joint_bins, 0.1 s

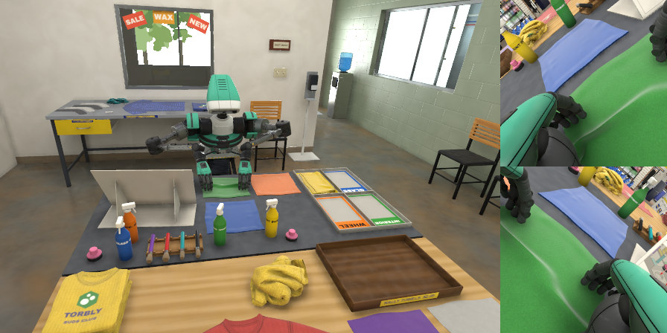R joints 84 56 -67 115 53 -71 53, 578 -150 18, 3 8 -100, 99 12 4, 72, tips 14 4 124, 21 90 126, 4 90 126, -12 91 122, -27 89 109. L joints 118 35 -105 103 63 -58 70, 599 33 17, 1 -8 -100, -98 18 -3, 72, tips 15 -3 124, 21 -90 126, 4 -90 125, -12 -90 121, -27 -92 108. Torso joints 134. Base. Camera 2059 -289 806, -88 23 -41, 23 97 4

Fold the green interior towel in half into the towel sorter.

128 128 128 128 128 128 128 191 129 128 128 128 128 128 128 128 128 128 128 128 128 128 128 128 128 128 128 128 128 128 192 128 128 128 128 128 128 129 128 128 128 128 128 128 128 128 128 128 128 128
